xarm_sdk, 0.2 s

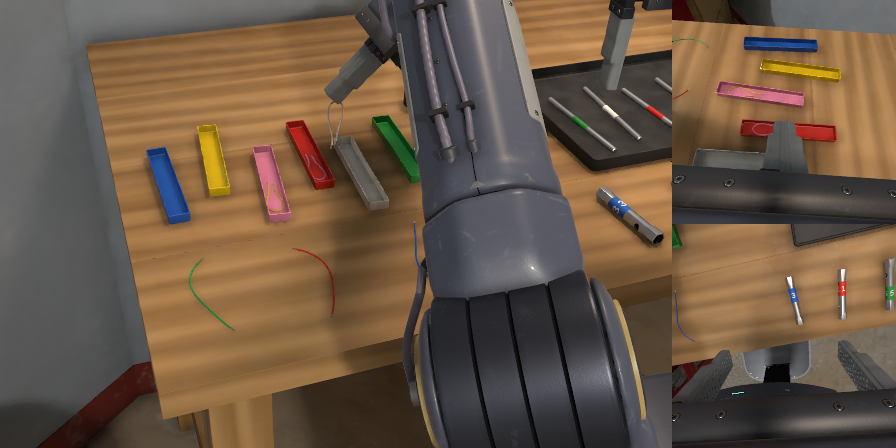R 402 -90 204, 0 0 -100, 0 -100 0, 110. L 616 191 97, -5 71 -70, 100 7 0, 0. Camera -223 387 546, 78 -18 -60, -21 -98 2
right.set_servo_cartesian([401.7, -90.5, 204.4, 180.0, 0.1, -0.1])
right.set_gripper_position(850)
left.set_servo_cartesian([615.8, 190.8, 97.1, -179.8, -45.3, 93.6])
left.set_gripper_position(0)

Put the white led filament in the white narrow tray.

right.set_servo_cartesian([401.7, -90.6, 204.4, 180.0, 0.1, -0.1])
left.set_servo_cartesian([614.4, 176.5, 96.8, -179.7, -45.3, 93.9])
left.set_gripper_position(27)
